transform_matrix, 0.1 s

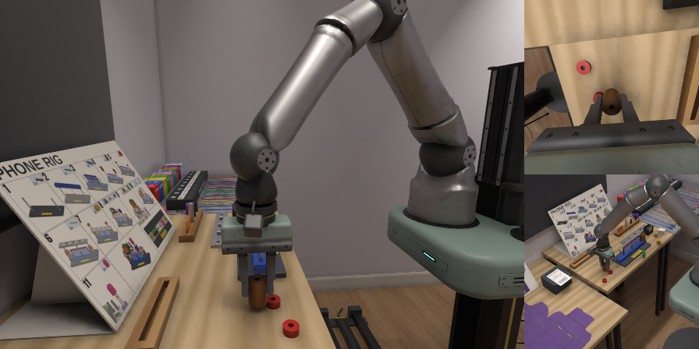R 517 208 842, -1 0 -100, 100 -2 -1, 31. Base. Camera 548 654 1129, -9 -98 -20, -100 9 -1
matrix: 0.019 1.000 -0.008 0.517 1.000 -0.019 0.004 0.208 0.004 -0.008 -1.000 0.842; gripper: 0.031
base: 0.000 0.000 0.000

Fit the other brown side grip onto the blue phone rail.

matrix: 0.182 0.983 -0.007 0.514 0.983 -0.182 0.006 0.194 0.004 -0.008 -1.000 0.881; gripper: 0.000
